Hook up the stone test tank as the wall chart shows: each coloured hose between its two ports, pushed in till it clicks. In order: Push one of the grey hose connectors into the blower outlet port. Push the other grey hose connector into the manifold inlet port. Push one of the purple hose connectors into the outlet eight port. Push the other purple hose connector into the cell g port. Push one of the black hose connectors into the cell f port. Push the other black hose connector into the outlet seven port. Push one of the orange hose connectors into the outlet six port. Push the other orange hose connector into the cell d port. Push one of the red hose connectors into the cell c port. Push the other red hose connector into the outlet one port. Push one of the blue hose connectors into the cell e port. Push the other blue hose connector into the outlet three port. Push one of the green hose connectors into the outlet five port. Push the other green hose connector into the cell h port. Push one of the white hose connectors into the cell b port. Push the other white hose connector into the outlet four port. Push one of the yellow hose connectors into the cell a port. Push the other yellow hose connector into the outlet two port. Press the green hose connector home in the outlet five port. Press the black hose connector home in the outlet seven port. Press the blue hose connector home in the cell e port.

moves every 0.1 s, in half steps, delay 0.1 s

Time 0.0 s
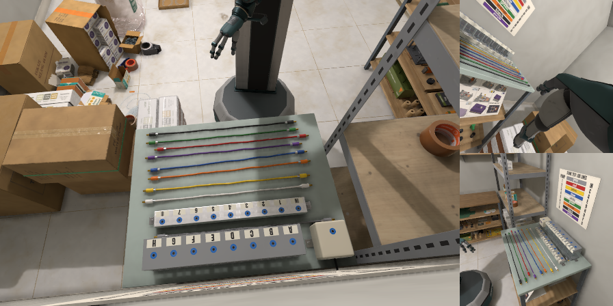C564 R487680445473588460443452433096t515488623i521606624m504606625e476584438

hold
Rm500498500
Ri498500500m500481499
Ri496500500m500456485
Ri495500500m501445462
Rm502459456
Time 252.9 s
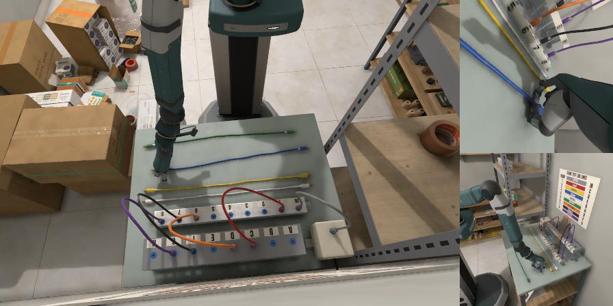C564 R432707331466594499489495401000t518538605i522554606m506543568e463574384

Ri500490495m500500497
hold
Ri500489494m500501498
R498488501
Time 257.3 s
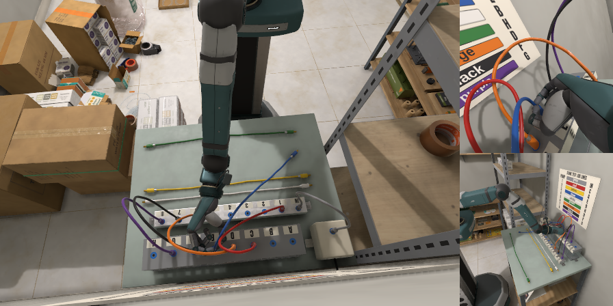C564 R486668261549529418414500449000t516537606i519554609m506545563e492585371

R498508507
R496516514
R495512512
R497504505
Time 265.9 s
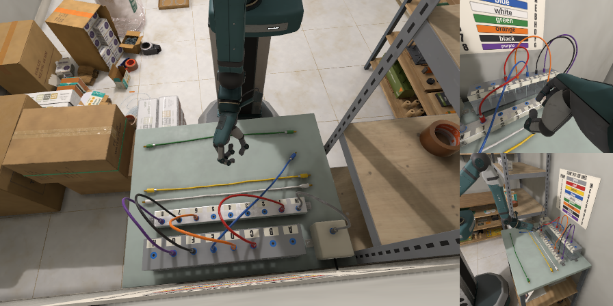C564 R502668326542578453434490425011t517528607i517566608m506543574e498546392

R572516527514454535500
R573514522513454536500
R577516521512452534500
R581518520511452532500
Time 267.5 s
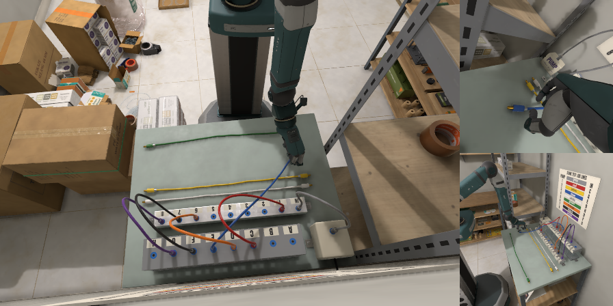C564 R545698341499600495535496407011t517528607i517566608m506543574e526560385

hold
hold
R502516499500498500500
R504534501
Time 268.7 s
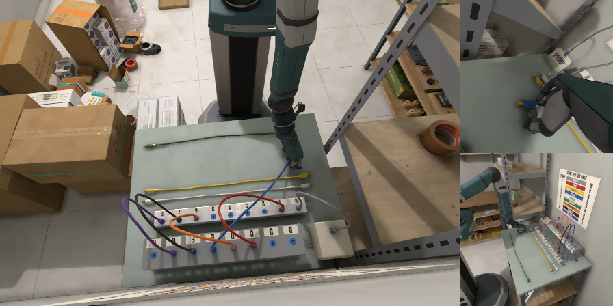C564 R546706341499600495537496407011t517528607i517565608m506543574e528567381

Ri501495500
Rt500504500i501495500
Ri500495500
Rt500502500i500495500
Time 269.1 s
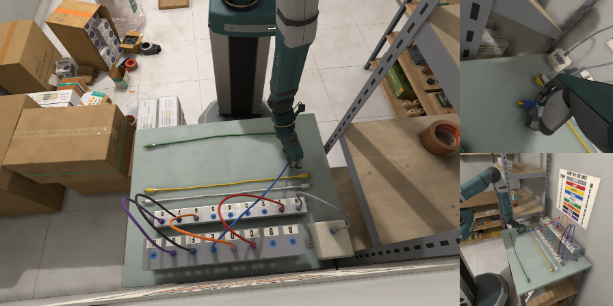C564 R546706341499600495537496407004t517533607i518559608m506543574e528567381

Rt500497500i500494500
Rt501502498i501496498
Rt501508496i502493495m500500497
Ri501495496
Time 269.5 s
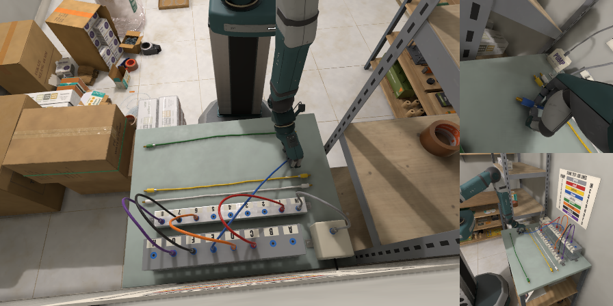C564 R546706341499600495537496407001t518533606i519555607m506543574e528567381

Rt500505498i500496498m500500497
Rm500500497
Rt500505498i501495498m500500497
Rm500500497
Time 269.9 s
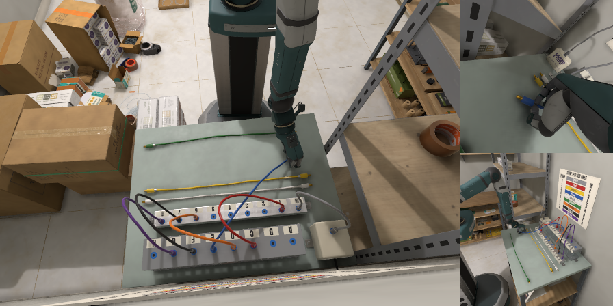C564 R546706341499600495537496407000t518536605i519554607m506544570e528567381

Rt500506498i501494498m500500497
Ri501494497m500500497
R500486500t500507497i501493497m500500497
R500468500m500500497
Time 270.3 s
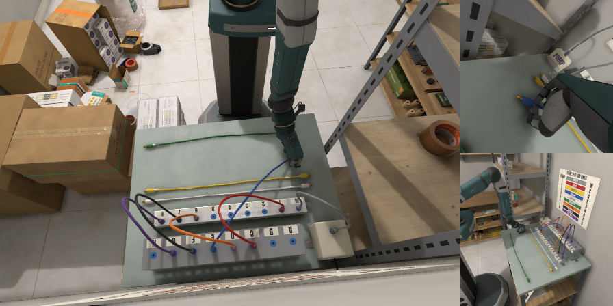C564 R546706341499600495537496407000t518536606i519554607m506544566e528567381

R498458499t501508496m500501498
R495454497499498502500i502492496
R486448489488488510500t501509496m500501499
R478438483475476520500
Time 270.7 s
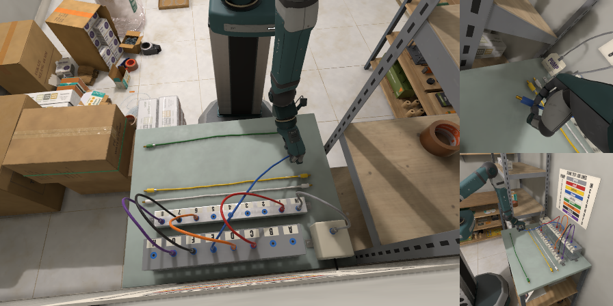C564 R545697340497600493538495408000t518536606i521553608m506544563e527560385

R469436478468470526500i499492495
R463440473465470529500t501510495i499491495
R455454467464472533500
R447470461464476535500t501511494i502490494
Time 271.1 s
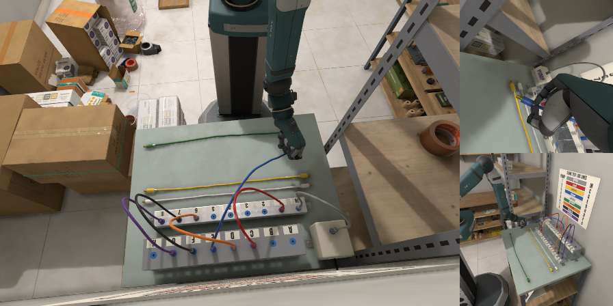C564 R536682333480591464562483423000t518536606i519553608m506545563e521551389

R439486455465480537500t501512494i502489494
R434500451464482540500t501513493i502488493
R431508449464486542500i502488492
R432510451467488543500
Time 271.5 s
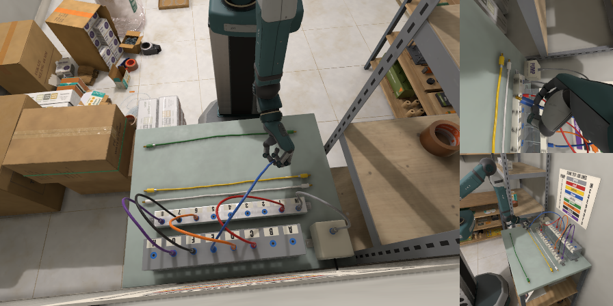C564 R524680324465574442575485435000t518536606i520553608m506545563e517555385

R434508451468490547500
R437508450470490546500
R447510447474494541500
R460512443480498531500
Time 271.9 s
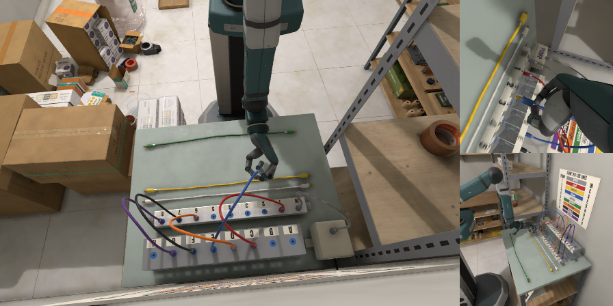C564 R511681312450545426582497443000t518536606i519553608m506545563e511566378

R474512439485500519500
R486512437490502507500
R496512437494502500500
R500512437496500499500
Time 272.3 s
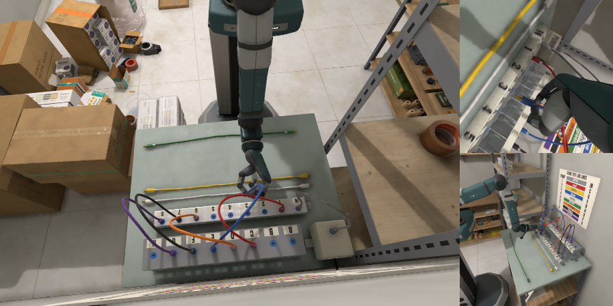C564 R505683299446531422582501443000t518536606i519553608m506545563e508575374

R502512443498500499500
R503514453
R504510472
R505504488
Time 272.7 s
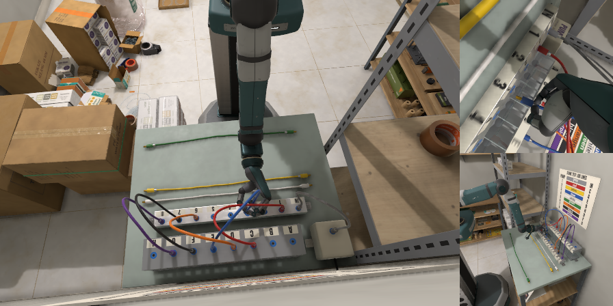C564 R505686287446530422582500443000t518536606i519553608m506545563e508583371

hold
hold
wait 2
R506506507500498500500
R514514513
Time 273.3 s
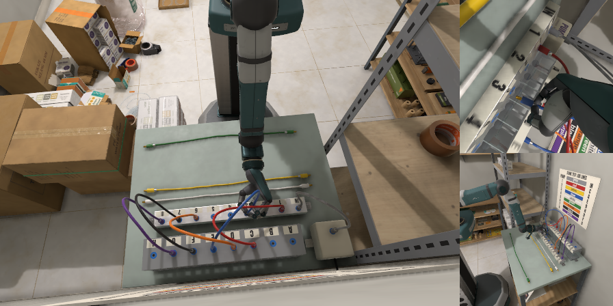C564 R506686287446530421582500443000t518536606i519553608m506545563e508583371

R511516509
R503514503
R498512501
R499510502
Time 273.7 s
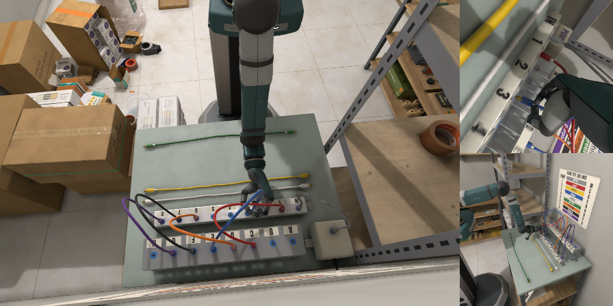C564 R508689289447530421583500444000t518536606i519553608m506545563e509585371

R499506502500500500500
hold
hold
hold
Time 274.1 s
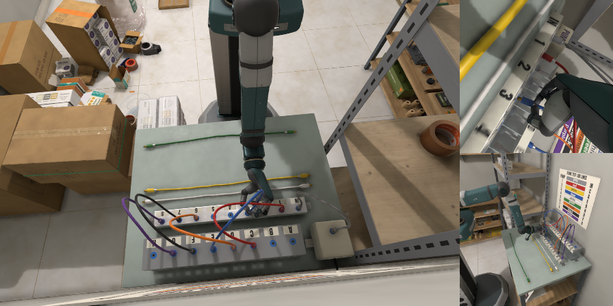C564 R508690289447529421583499444000t518536606i519553608m506545563e509586371

hold
R499506502
R495506504
R493506506
R493508506
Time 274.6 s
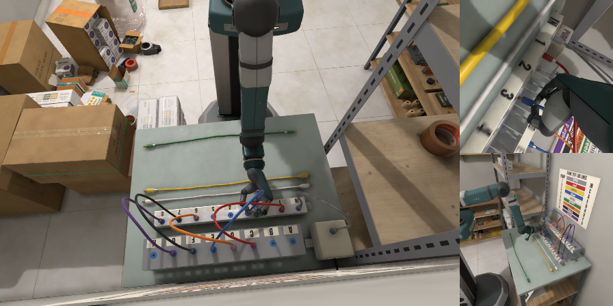C564 R507690289446529421583499444000t518536606i519553608m506545563e509586371

R495510504500500500500
R497514503
R499516502
R499518502
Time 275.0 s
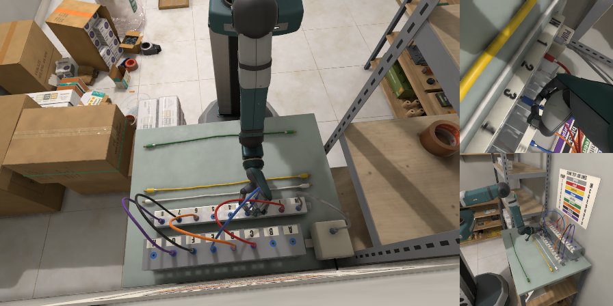C564 R507691290446529421583499444000t517536606i519553608m506545563e509587370

R499522504
R497524505
R497526505
R497526505
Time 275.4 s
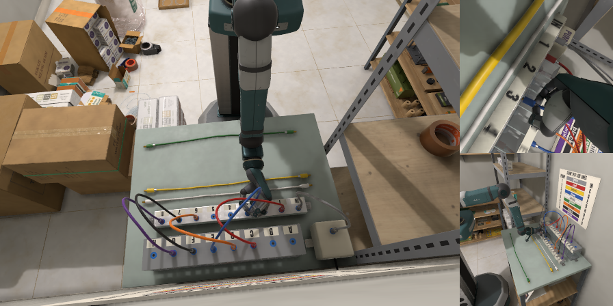C564 R507693290446529421583499444000t515537605i519554608m506545563e509589370

hold
hold
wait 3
R499520504
R499522504
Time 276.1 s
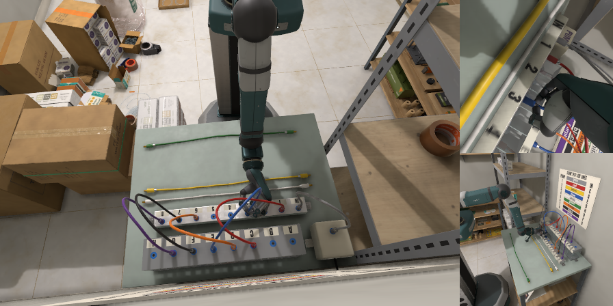C564 R507693290446529421582498444000t515537605i519554608m506545563e509589370

hold
hold
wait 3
R498516507t504511495i502489493m500500501
R497510505t504505498i501496497m500500502
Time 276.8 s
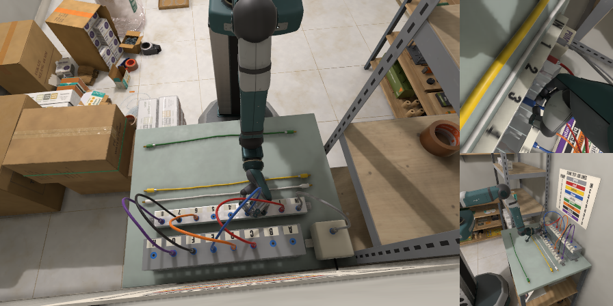C564 R507693290446529421583498444000t515537605i519554608m506545563e509590370

R497504505t503497500i499505499m500499509
R497500503t502494501i499508499m500500508
R497500503501500502500t503494501i499508500m500500506
R496498501t501496501i499505500
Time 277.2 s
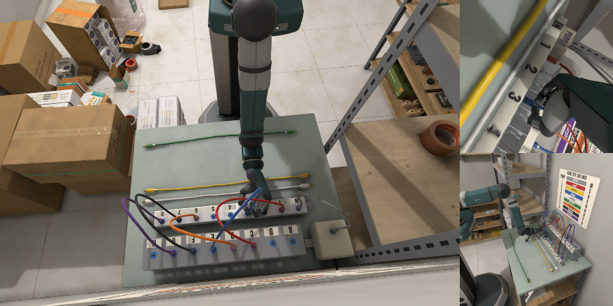C564 R507693290446530421583499444002t517534606i518559607m507544570e509588370

Rt500499500i499501500m500499503
Rm500500502
R498500501m500500502
hold
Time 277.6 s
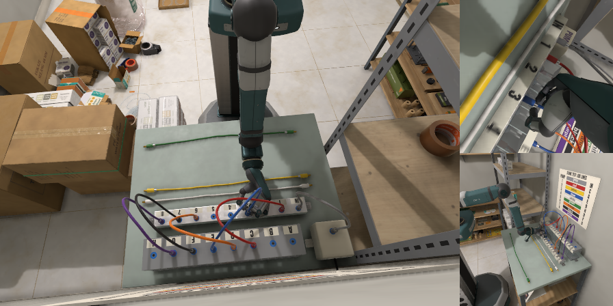C564 R506693290446529421582500443007t518531606i518563608m507544574e508588370

R499498502t500498500i500502500
R507494517500498500500
R516486533500496500500
R510474547502498499500
R496464557504500501500
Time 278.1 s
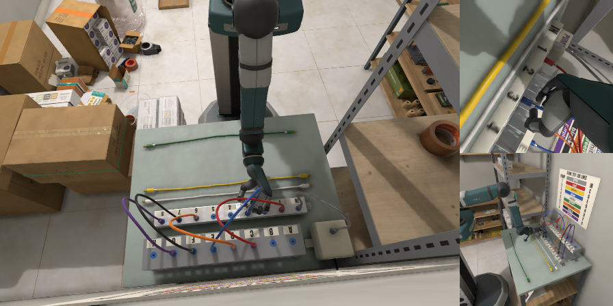C564 R508691294447529421583500444010t518529606i518565608m507544574e509586371

R483462563506502500500
R471464565506506498500
R453470566510512491500
R433478570516520483500
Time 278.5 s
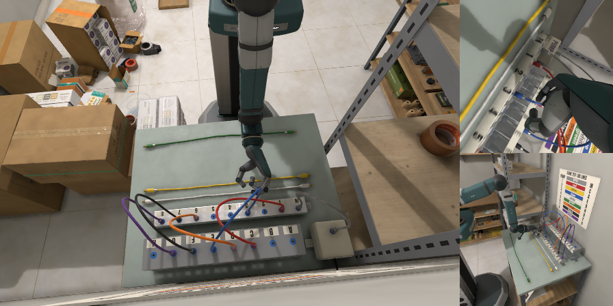C564 R505684307446533422582502443010t518529606i518565608m507544574e508574374

R418486568517526478500
R406492563514530477500
R400494556512532478500
R397496553514534477500
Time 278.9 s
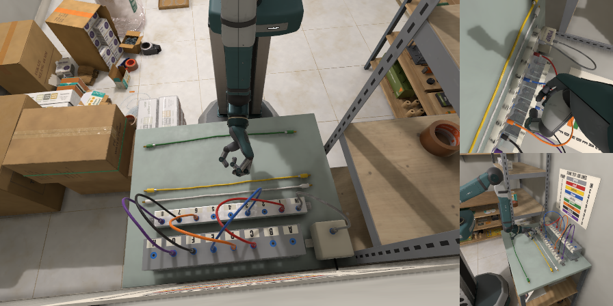C564 R490681322440549436572497430010t518529606i518565608m507544574e499564378

R394496550515538473500
R393494546513542467500
R390494545513546467500
R390494545511546468500
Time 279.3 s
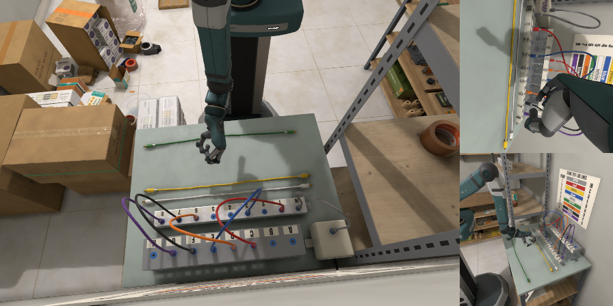C564 R469680333438567459549492413010t518529606i518565608m507544574e486557385

R390494545510546470500
R390494545509546472500
R388494545508546471500
R390496545506548471500
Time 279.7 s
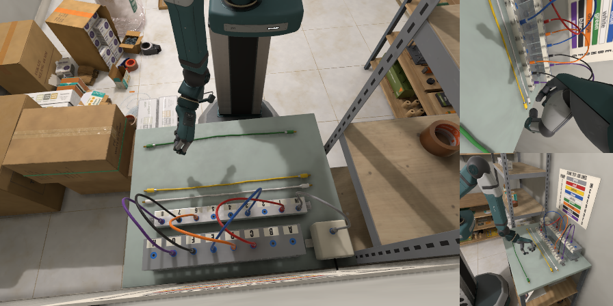C564 R447680344445582484516491402010t518529606i518565608m507544574e474550394

R404504541504546472500
R418516534503540474500
R435538527504528484500
R450556521502516493500
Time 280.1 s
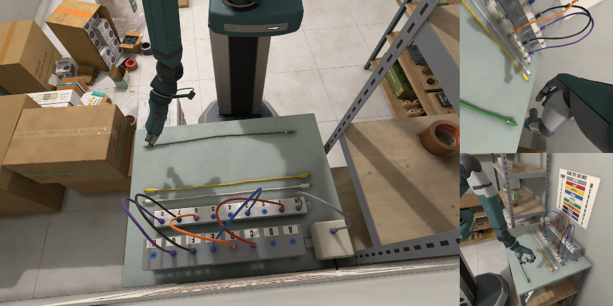C564 R428682353462593502481495402010t518529606i518565608m507544574e465549401

R468570513500508500500
R486570508
R495546504
R499518502
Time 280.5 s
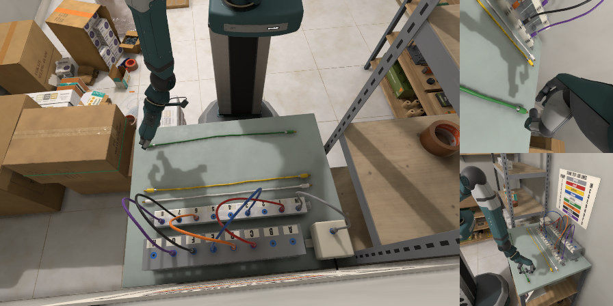C564 R421695356465594506474496404010t518529606i518565608m507544574e456560397

hold
hold
hold
R500514500
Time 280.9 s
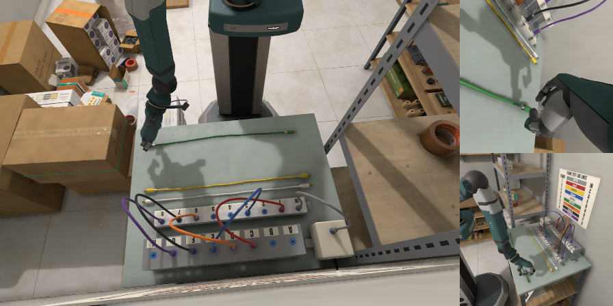C564 R421697356465593506474496404010t518529606i518565608m507544574e455562396

R498530501
R498534501
R500530500501498502500
R501526502
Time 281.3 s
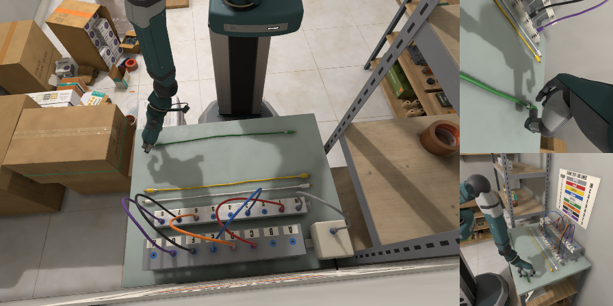C564 R421702356465593506474496404010t518529606i518565608m507544574e454566395

R501524502500500500500
R500514500
hold
R502502499
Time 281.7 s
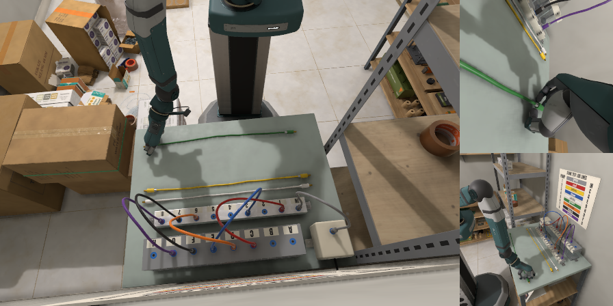C564 R421707356464593506474496403010t517529606i518565608m507544574e453571393

hold
Rt500505500i500495500
hold
hold
Ri501495500
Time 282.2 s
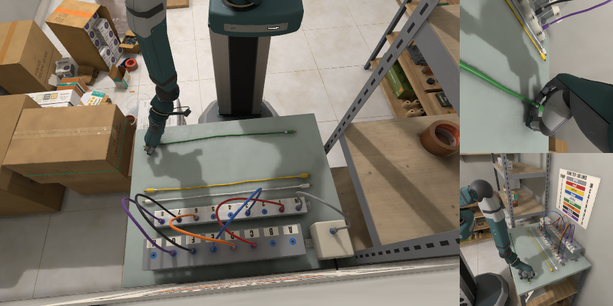C564 R421707356464593506474496403004t517533606i518561608m507544574e453571393

hold
Ri500500501
Rt501503498i500496498m500500499
Rt501508496i501491496m500500497
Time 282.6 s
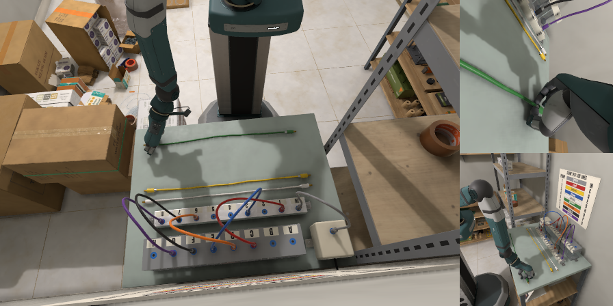C564 R421707356464593506474496403002t517534606i519558608m507544574e453571393

Rt502512494i503488493
Rt502509496i502491495m500500497
Rt501507498i500493497m500500497
Rt500507497i498492497m500500497
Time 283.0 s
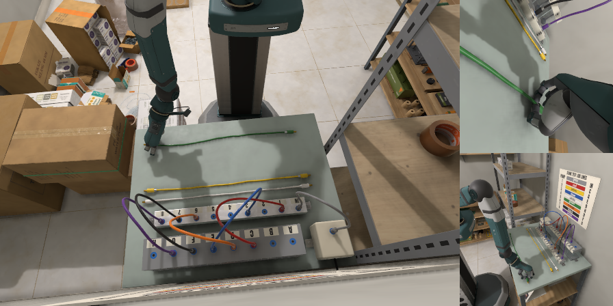C564 R421707356464593506474496403000t518538604i521555606m507544571e453571393

Rt501509496i500490495m500500497
Rt502511495i502489494m500500497
Rm500500497
R498492501i502489494m500500497
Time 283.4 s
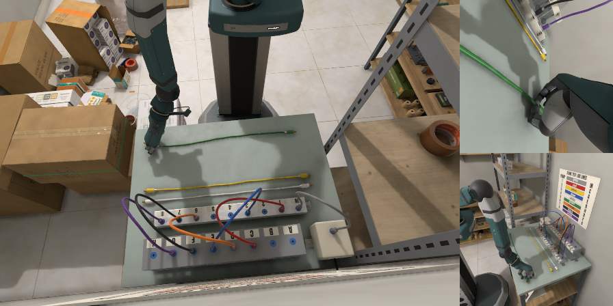C564 R421707356464593506474496403000t517538605i520555607m507544566e453571393

R500476500
R501458498t501508496i501491495m500501497
R507450494498502499500t501504498i500494497
R516446489488510493500
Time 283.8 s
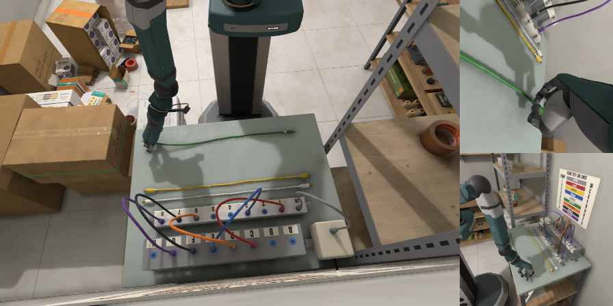C564 R421701356464593505474496403000t518538606i520555608m507545563e454566395

R527440480475522484500t501505498
R541436469466528477500
R555438461461528474500t501506497
R560448455461524472500t501508496i501492496
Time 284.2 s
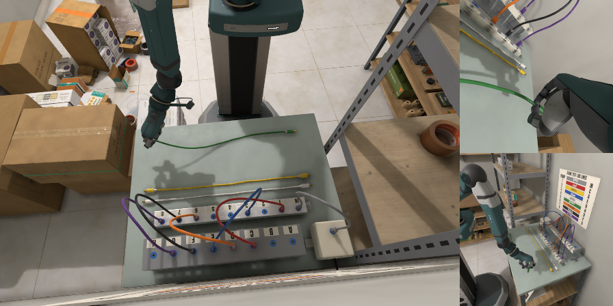C564 R428688350476597491458482411000t517537606i519555608m507545562e460557397

R561466453462522471500t502509496i502491495
R562482455464520469500t502510495i502490494
R562492455461520466500t502511494i502489493
R565498452460518462500t501513493i501488492
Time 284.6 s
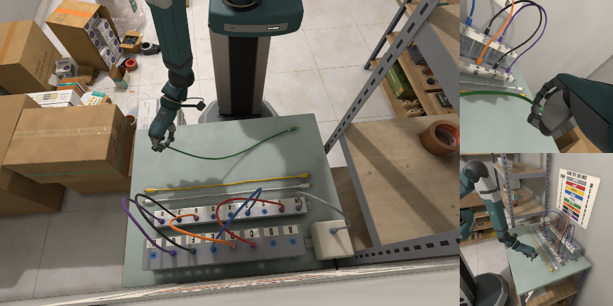C564 R442681340494594467439470427000t518537606i521554608m507545562e467554395

R572504446461516459500t501513493
R577508442462512457500
R579508442462510455500
R577508444464510454500
